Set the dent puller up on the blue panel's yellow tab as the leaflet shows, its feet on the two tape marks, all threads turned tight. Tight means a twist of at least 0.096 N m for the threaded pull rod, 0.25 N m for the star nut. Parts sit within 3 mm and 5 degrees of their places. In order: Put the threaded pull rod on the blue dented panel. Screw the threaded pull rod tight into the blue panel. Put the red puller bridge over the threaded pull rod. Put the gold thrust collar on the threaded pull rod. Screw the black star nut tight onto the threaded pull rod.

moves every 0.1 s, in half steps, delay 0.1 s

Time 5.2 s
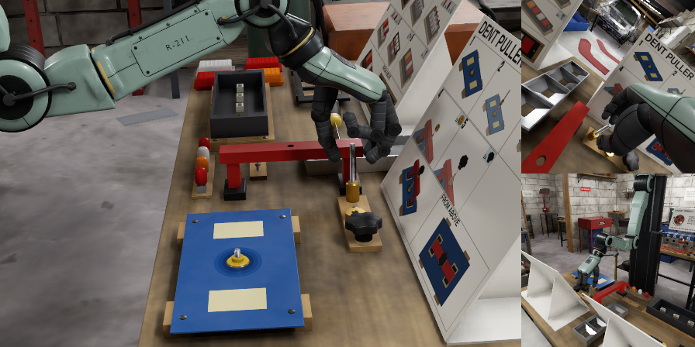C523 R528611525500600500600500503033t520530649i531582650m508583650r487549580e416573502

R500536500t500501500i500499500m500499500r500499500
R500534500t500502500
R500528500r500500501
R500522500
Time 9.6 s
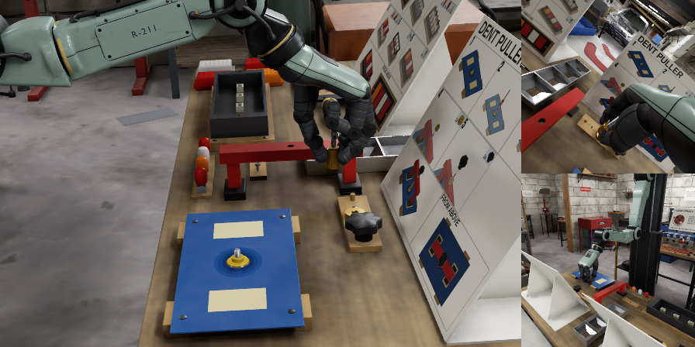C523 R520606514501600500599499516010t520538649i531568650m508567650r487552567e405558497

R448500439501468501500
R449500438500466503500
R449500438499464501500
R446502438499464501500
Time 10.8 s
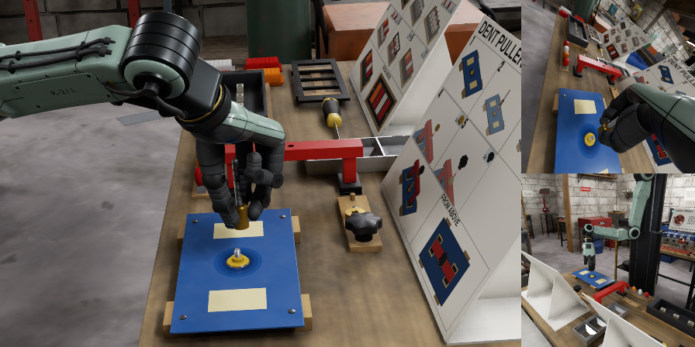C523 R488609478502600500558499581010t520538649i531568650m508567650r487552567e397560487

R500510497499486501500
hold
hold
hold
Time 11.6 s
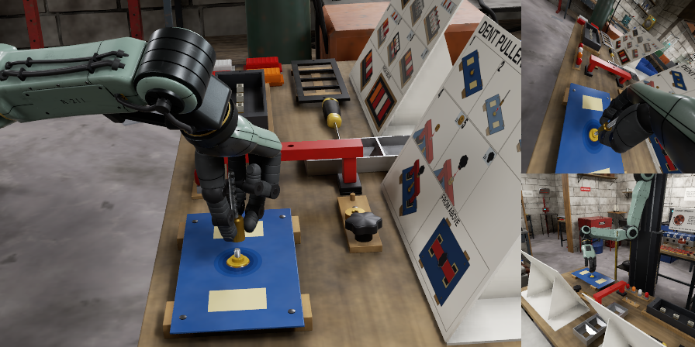C523 R487613477500600500548500588010t520538649i531568650m508567650r487552567e400559486

R499510501
R499508501
R500508500
R500508500t500512497i499492497
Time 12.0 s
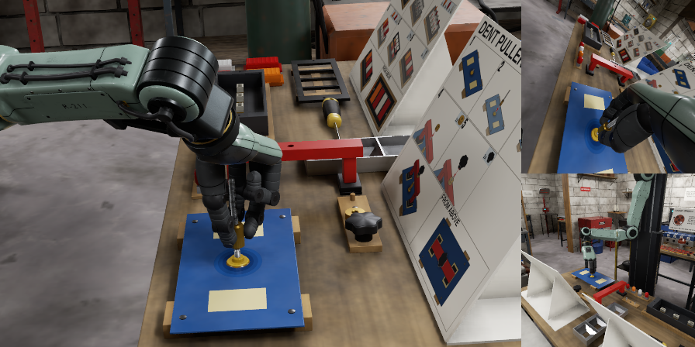C523 R487615477500600500548500588010t520538649i531568650m508567650r487552567e400559486

R500508500
R500510500
R500510500
hold
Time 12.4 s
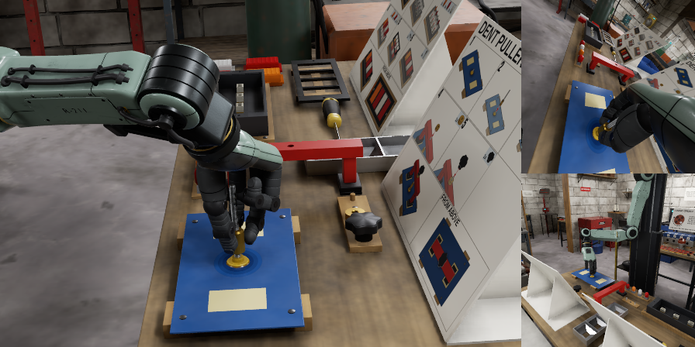C523 R487617477500600500548500588010t519538649i531567650m508567650r487552567e400559486

hold
hold
R499500499
R497502497500506500500
R497502497500536500500
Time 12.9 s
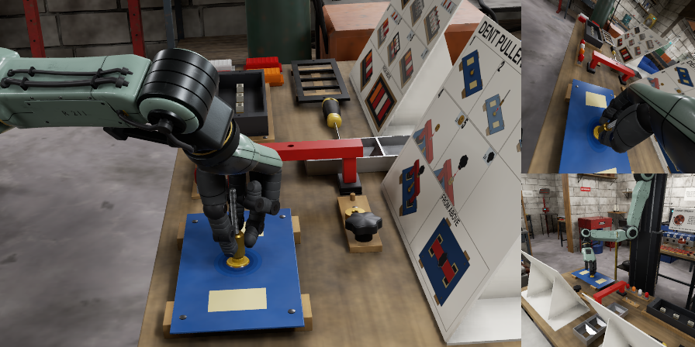C523 R487618477500600500549500587010t519538649i531567650m508567650r487552567e400559486

R497502497497568500500
R497500497497576500500
R497502500499570499500
R497502500499568499500t503511497
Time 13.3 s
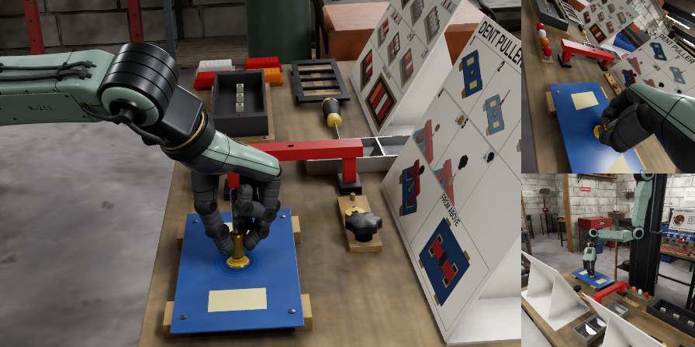C523 R487618477499600500587501550010t518539649i531567650m508568650r487552567e385561493

R499500499500562500500
R497500500500554497500
R497502500499552499500
R497502500499552499500
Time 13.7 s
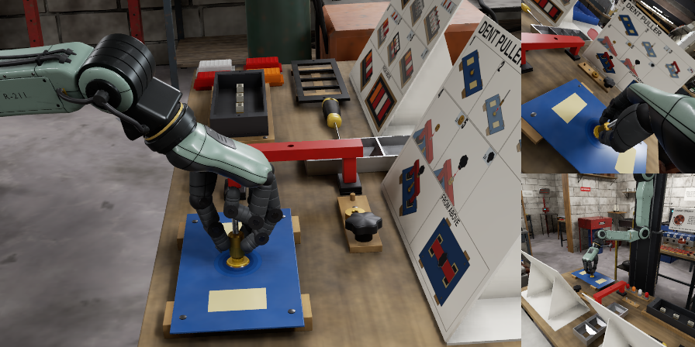C523 R487618477500600500599500513010t519539649i532568650m508568650r487552567e377561496

R497500500499550499500
R497500500500548500500
R497502500500548500500
R497502500500548500500
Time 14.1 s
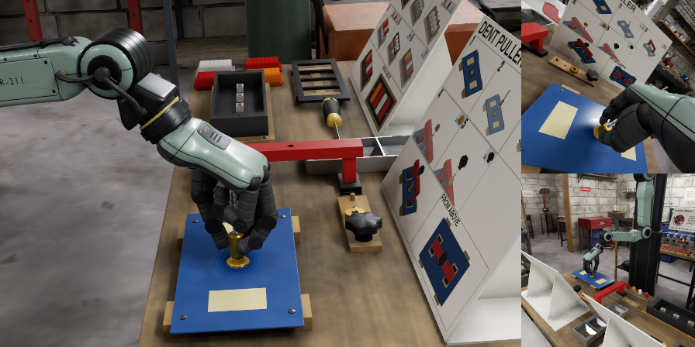C523 R487618477500600500597500475010t519539649i532568650m508568650r487552567e372561497

R497500500499548501500
R497500500499550501500
R497502500499552501500
R499500501499550501500
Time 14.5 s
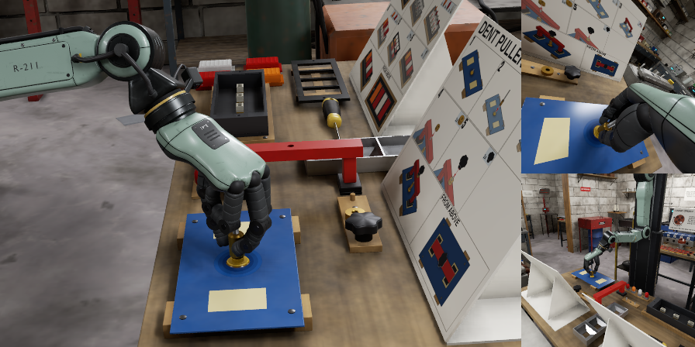C523 R487618477500600500577500437010t519539649i532568650m508568650r487552567e374561495

R499500501500554500500
R499502501500562500500
R499500501499566501500
R499500501500572503500t503512496
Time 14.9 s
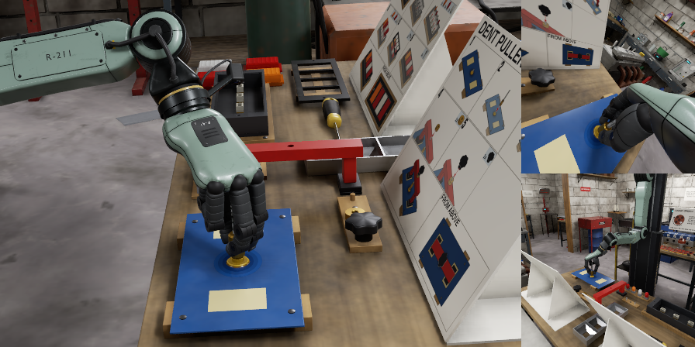C523 R486618477500600500541499409010t519539649i532568650m508568650r487552567e384561495

R499502501501580501500
R499502501501586501500t502507498i498494498m500496498
R499500501500588503500t500502500i500499500m500499500
R501500501500576503500t499500500i500501500m500501500
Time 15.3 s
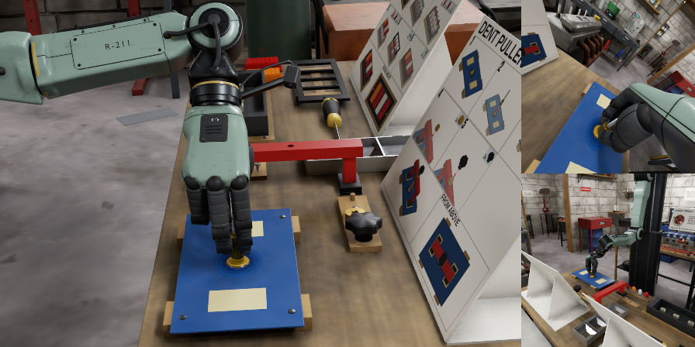C523 R486618477501600500485500401010t520538648i532568650m508567650r487552567e398560497

R501500501500512503500t499500500
R500500500501442501500t500499500i500501500m500501500
R497500500500414500500i500501500m500501500
R497498500500410500500t500496500i500504500m500505500
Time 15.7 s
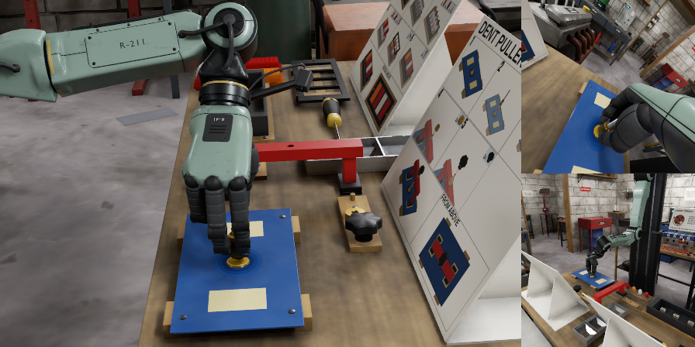C523 R486618477499600500491500400014t519537649i532570651m508569650r487552567e402559497

R503500500501414499500t500495500i500508499m500509500r500498505
R503500500501420499500t500497500i499507499m500507500r500497507
R503498500500426497500i499505499r500497509
R500498500500434497500t500502500i499500500r500499507
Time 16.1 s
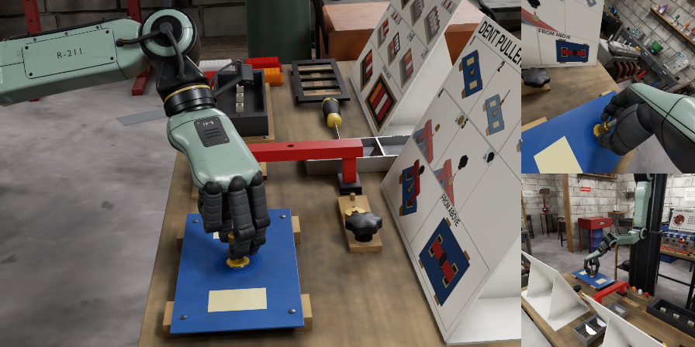C523 R486618477498600500557501418026t519533649i531579650m508577650r487549574e380561494

R499498499500442497500r500500505
R500498500500446497500r500500503
R503498500500446497500
R501498499500448497500
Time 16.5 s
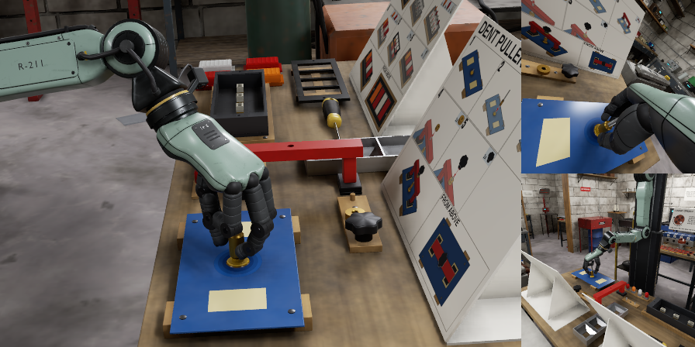C523 R486618477498600499586501449024t519535649i531577650m508577650r487548579e373561495

R501498499501450499500
R500498500501452499500
R501498499501454499500
R501500499501452499500
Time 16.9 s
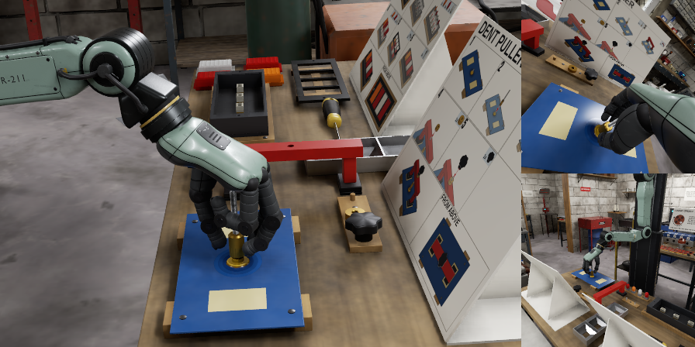C523 R486618477499600499598501480024t519535649i531577650m508577650r487548579e372561496

R500500500501450499500
R500500500500450500500
R501498499500450500500
R500500497500448500500
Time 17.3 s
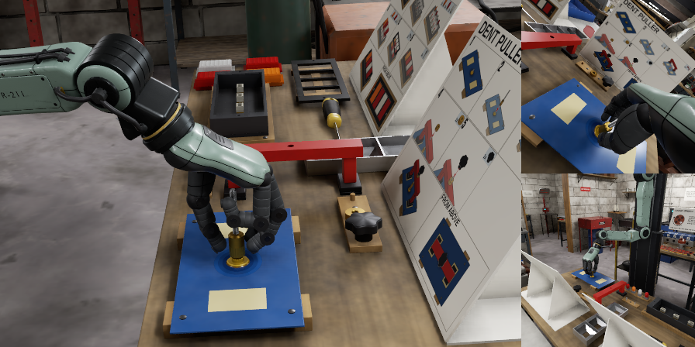C523 R486618477500600499598500519024t519535649i531577650m508577650r487548579e376561496

R501500499501440501500
R500500500501434501500
R501500499501430501500
R500500500500422503500
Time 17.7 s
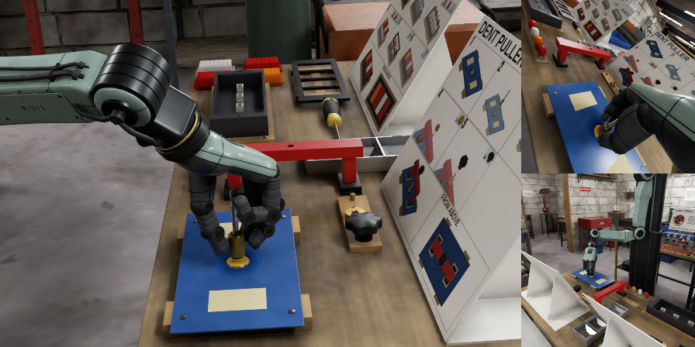C523 R486618477500600500579500562024t519535649i531577650m508577650r487548579e386561492

R500500500500416503500
R501500499500410503500
R501500499500406503500t500502500i500498500m500498500
R500500500500404503500t500505500i500495500m500495500
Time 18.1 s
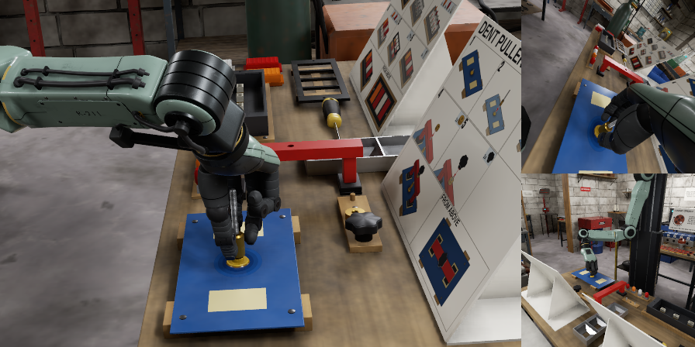C523 R487618477501600499524500597023t519535649i531577650m508577650r487548579e404558484

R501498501500408503500m500495500
R501498501500442503500t500505500i500495500m500495500
R499498501500480503500t500499500i500495500m500495500
Rt500499500i500495500m500495500
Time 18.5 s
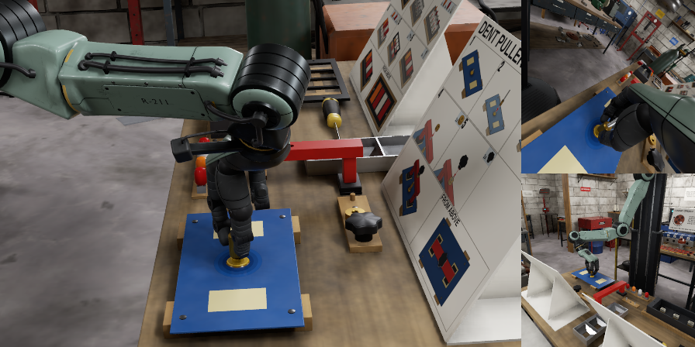C523 R487618477500600500471500596014t519539649i531572650m508571650r487548579e420552479

R497500500499500501500i500494500m500494500
R500500500t501505499i499499499m500499499
Rt501511498i499498499m500498498r500500498
R500502497500504500500t502516496i499497498m500496497r500500496
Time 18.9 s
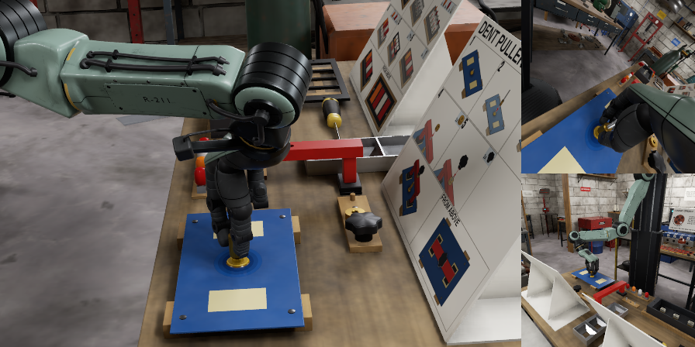C523 R487618477500600500470500595012t519538649i531569650m508569650r487548579e421552479

R499500499500536500500t501513496
R499500501499572501500t501510497r500500496
R499500501499590499500t501510497i499494498r500500497
R497500500499596499500t502512497m499494497r500500497
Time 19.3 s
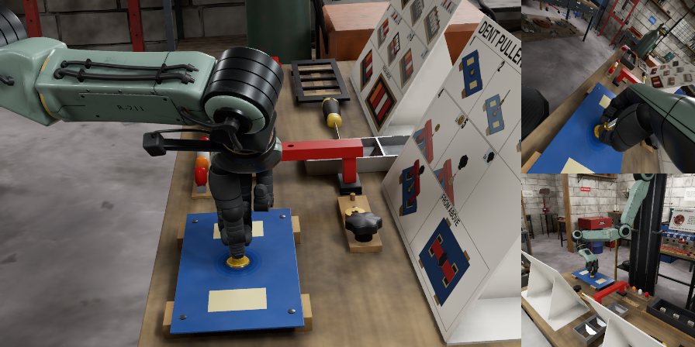C523 R487618477499600499516501599011t519540649i531569650m508569650r487549574e410557482

R497500500499594499500t502513496r500501497
R499500501500588497500i498494498r500501497
R500500500500584497500r500501497
R500500500499576499500r500501497
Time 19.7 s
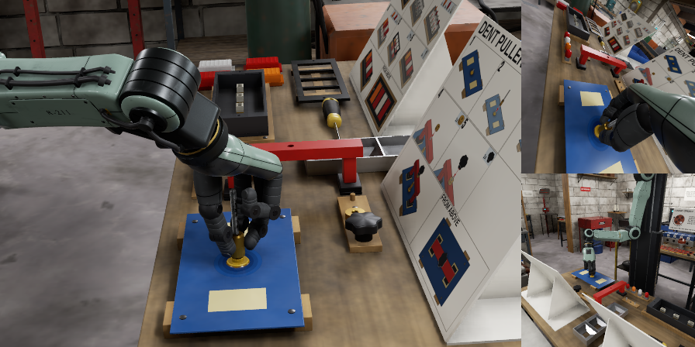C523 R487618477499600500569501572010t519540648i531569650m508569649r487549571e395560488

R499500501499570499500
R499500501499564499500
R500498500499558499500r499502499
R500498500499554499500
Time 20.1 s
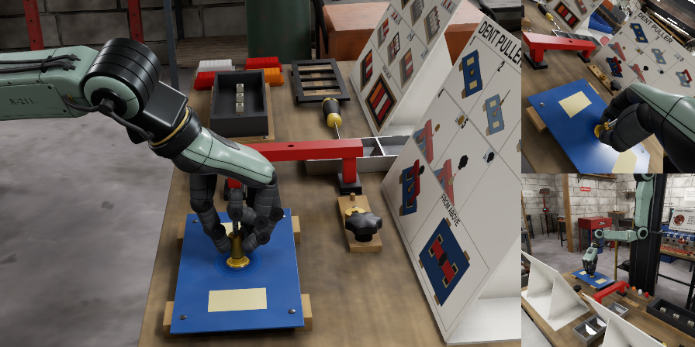C523 R486618477499600500597501522010t519540648i531569650m508569649r487551568e379561496

R500500500497552497500
R500500500497550497500
R500498500499548499500
R500500500500548500500
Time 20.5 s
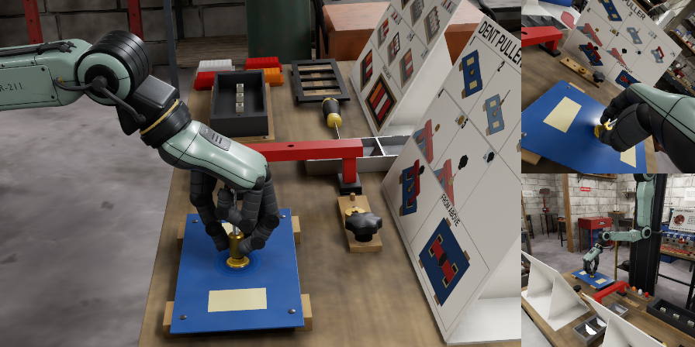C523 R486618477500600500599500488010t519540648i531569650m508569649r486552567e373561497

R500500500500546500500
R500500500500546500500
R500498500500550500500
R500498500499550499500
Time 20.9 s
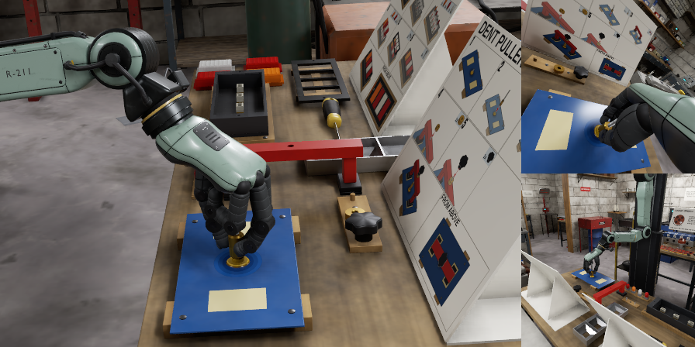C523 R486618477500600500588500453010t519540648i531569650m508569649r486552567e372561496

R500500500499550501500
R499498499499552501500
R500498500500558500500
R500500500500564500500
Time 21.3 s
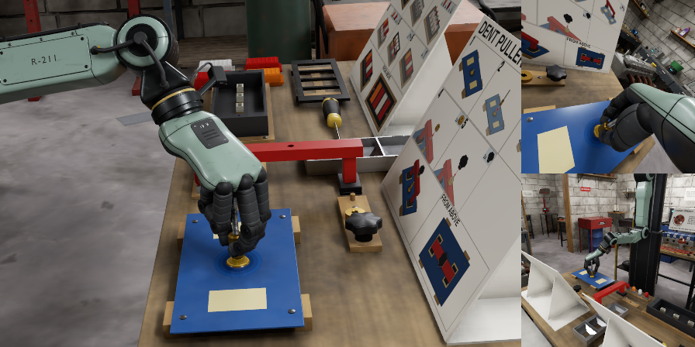C523 R486618477500600499562500422010t520540648i531570650m508569649r486552567e377561494

R500500500500570500500
R500500500501578501500
R500500500500586503500t500510497i499494498m500496499
R500500500500588503500t500504499i500497499m500498499
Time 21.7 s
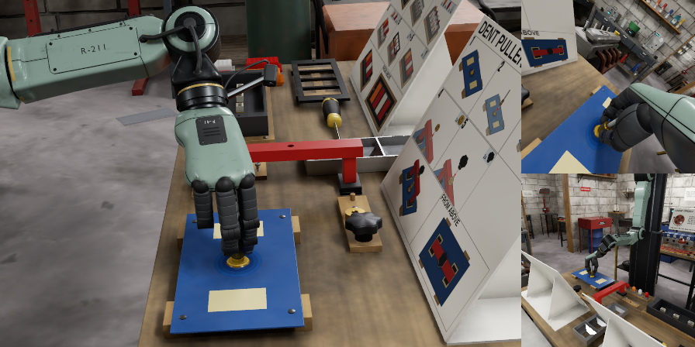C523 R486618477501600499501499400010t519540648i531570650m508568649r486552567e396560496

R500500500501590501500t501500500i500501500m500501500
R499498499501542501500t500499500
R499500499502466504500i499501500m500501500
R497500500503422503500t500500499i500501500m500501500
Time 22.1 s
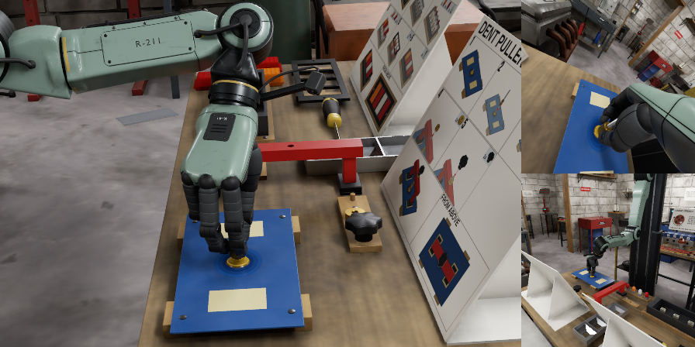C523 R487618477500600499477499403014t519538649i531571650m508570649r486552567e404559497

R497498500501412501500t500499500i500503500m500503500
R500500500500412500500t500495500i500507500m500507500r500499502
R500502500501418499500r501497507
R500502500501426499500t500498500i500504500r501497508
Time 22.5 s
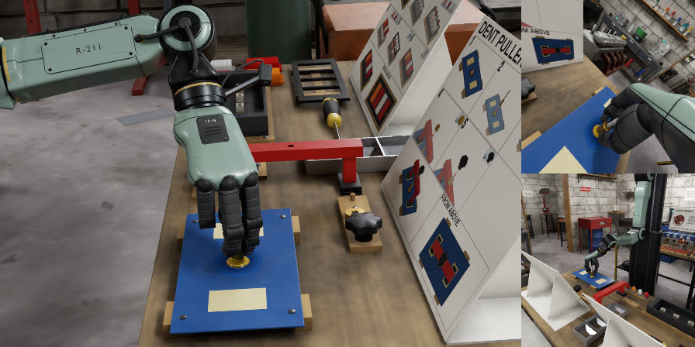C523 R486618477498600500541500409024t519534649i531577650m508576649r486551570e385561495

R500500500500432497500t500501500i500501500r500498508
R500500500500438497500i500499500r500499505
R500500500503446497500r500500504
R500500500503448497500r500500502
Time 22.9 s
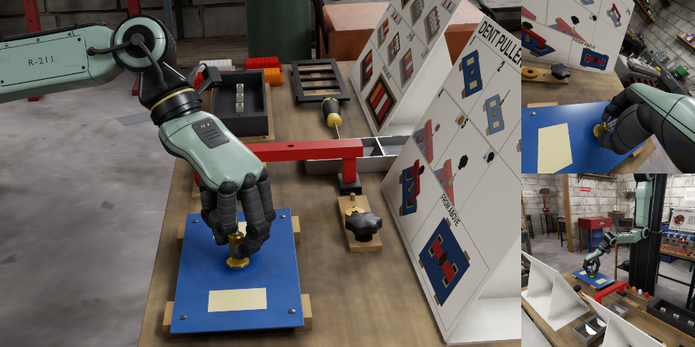C523 R486618477499600499578501437024t519535649i531577650m508577650r487548578e375561495

R500500500501448499500
R500500500501452499500
R500500500501454499500m501500500
R500500500501454499500
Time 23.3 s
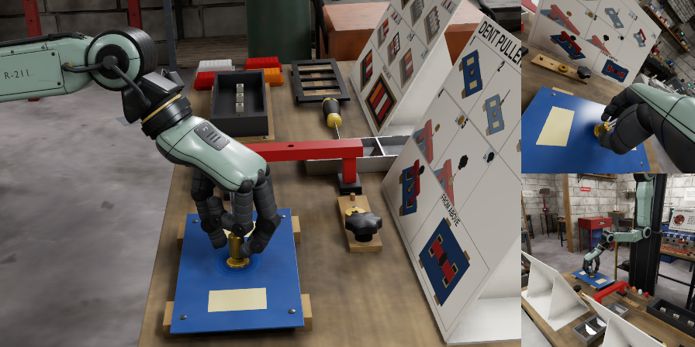C523 R486618477499600500596501471023t519535649i531577650m508577650r486549579e372561496

R501498499501454499500
R501500499500452500500
R500500500500450500500
R500500500500450500500
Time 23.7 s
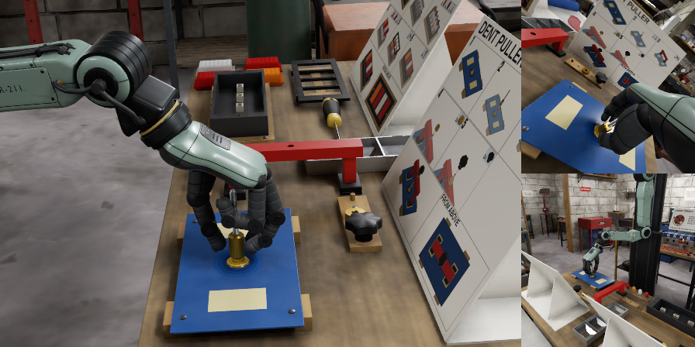C523 R486618477499600499600501504023t519535649i531577650m509577650r486549579e374561497

R501500499500448500500
R500500500501442501500
R501500499501438501500
R501500499501434501500
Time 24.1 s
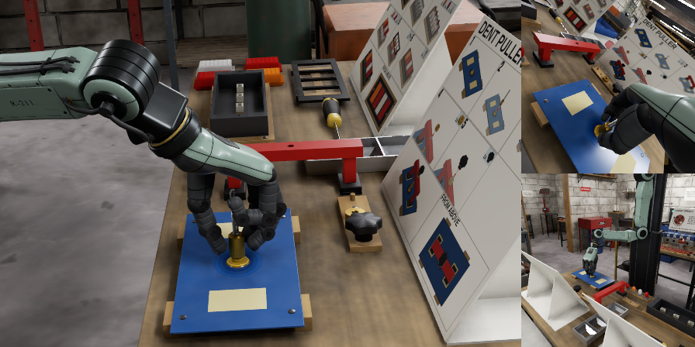C523 R486618477500600499586500550023t519535649i531577650m509577650r486549579e385561493

R501500499501426501500
R500500500500418503500
R500500500500412503500
R501500501500408503500
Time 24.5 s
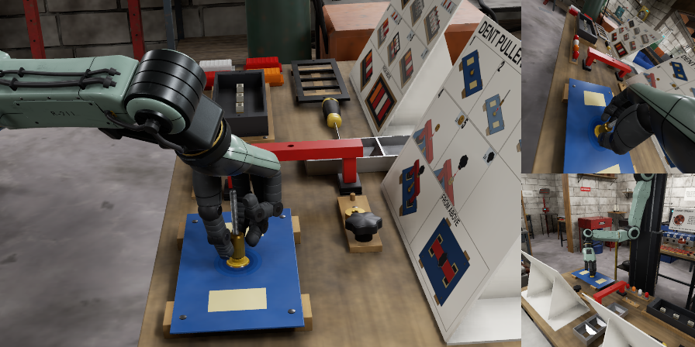C523 R486618477501600499549500587023t519535649i531577650m509577650r486549579e397560487

R501500499500406503500t500503500i500496500m500497500
R500498500500404503500t500505500i500494500m500495500
R500498500500422503500i500494500
R501498501500462503500t500504500i500494500m500495500
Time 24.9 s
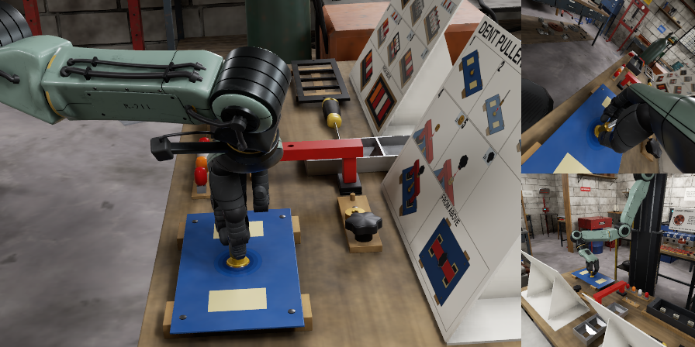C523 R487618477501600500474500597015t519538649i531572650m509573650r486549579e420553480

Rt500499500i500494500m500495500
Ri500499499m500495500
R499500499499500501500t500503499i499497499m499500500
Rt501510498i499496499m499499499r500500499
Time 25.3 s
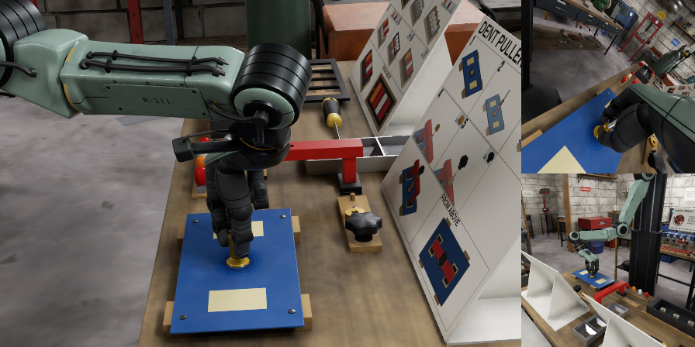C523 R487618477500600500470500595014t519537649i531569650m508570650r486549579e421552479

R500500500t502513497i499494499m499497498r500500496
Rt502511497i499494498m500496498
Rr500500496
R500502500500518500500r500500497
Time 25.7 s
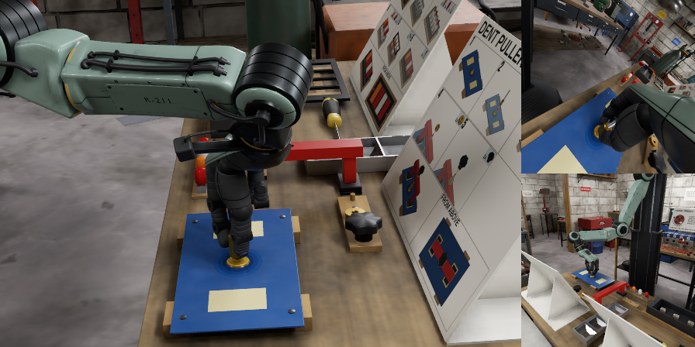C523 R487618477500600500470500595011t519539649i531569650m508569649r486549575e421552479

R500502500500556500500r500500497
R499500499499582499500t501511497i499494498r500501497
R497500500499592499500t501512497i498493498m500496499r500501497
R499502501499596499500t502513497i498492498m500495498r500501497
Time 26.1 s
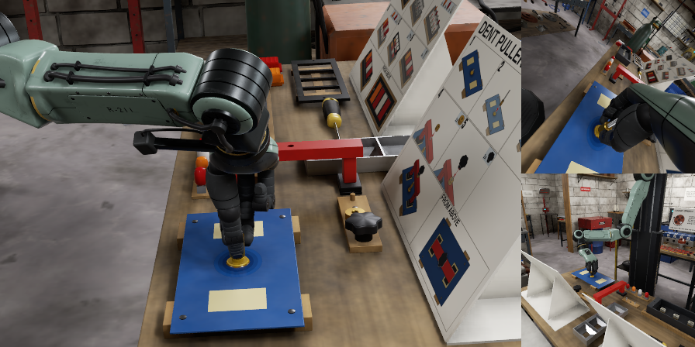C523 R487618477499600499524501597010t518540648i531569650m508570649r486549571e407557483

R499500501500592497500r500501497
R500500500500586497500
R500502500499580499500t504513496i499493497r500501498
R499502499499572499500
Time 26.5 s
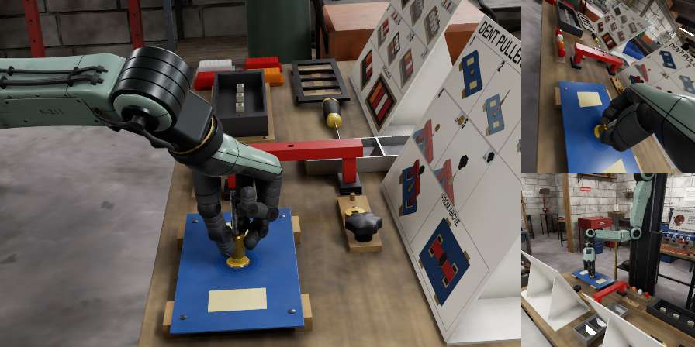C523 R487618477499600500575501567010t518540649i531569651m508569650r486550568e393560489

R499500499499568499500
R499500501499562499500
R499500501499556499500
R499500501499552499500
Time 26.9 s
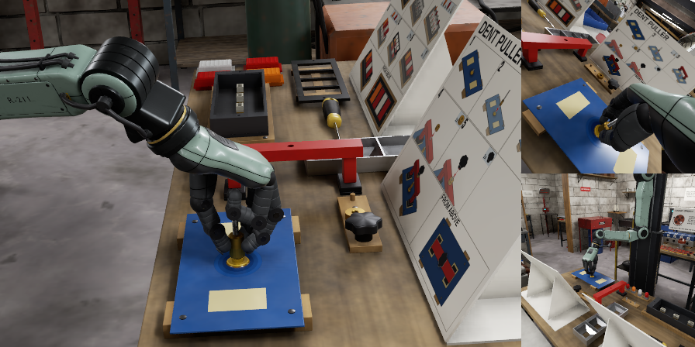C523 R486618477499600500597501523010t519540648i532569650m508569649r486551568e380561495

R500500500499550499500
R500500500499550499500
R499500501499548499500
R499500501499546499500
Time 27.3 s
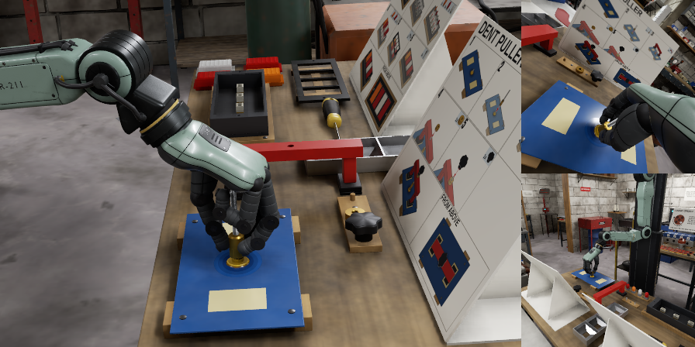C523 R486618477499600500598501479010t519540648i532569650m508569649r486551567e372561497

R500500500500546500500
R500500500499546501500
R500500500497548500500
R500500500499550499500i498491497r500501500
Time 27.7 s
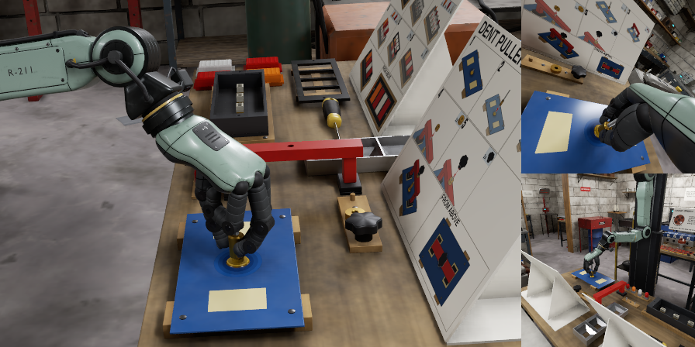C523 R486618477499600500586500450010t519540648i532569650m508569649r486551567e372561495

R500500500500550500500
R500500500500554500500
R500500500500562500500
R500500500500568503500
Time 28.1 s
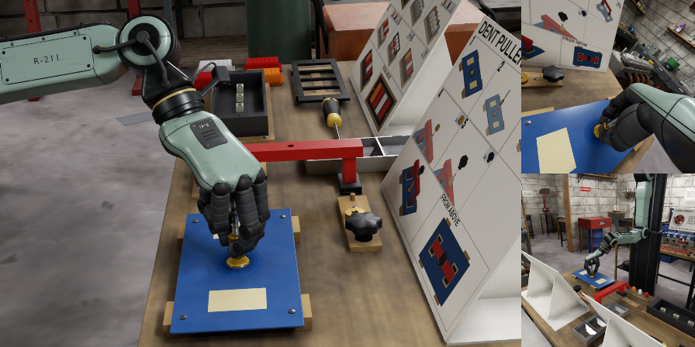C523 R486618477501600500559499419010t519540648i532569650m508569649r486552567e377561494

R500500500500574503500
R500500500501580501500
R500500500501586501500t502508498i498494498m500497499
R500500500500588503500t500502500i500499500m500499500
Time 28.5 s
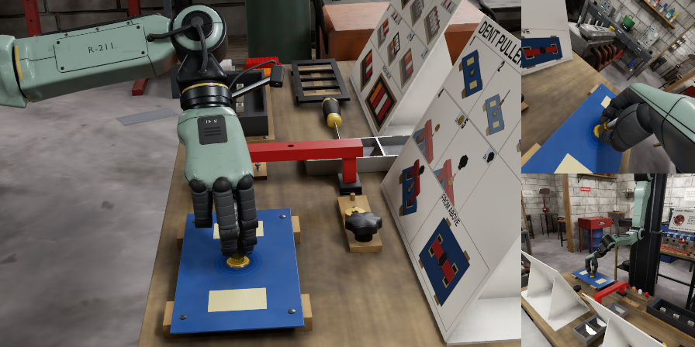C523 R486618477501600500494500400010t519540648i532569650m508569649r486552567e398560497

R500500500500578503500t500499500i500501500m500501500
R500500500500512503500
R499500499501442501500i500501500m500501500
R497500500501414501500t501500500i500501500m500502500
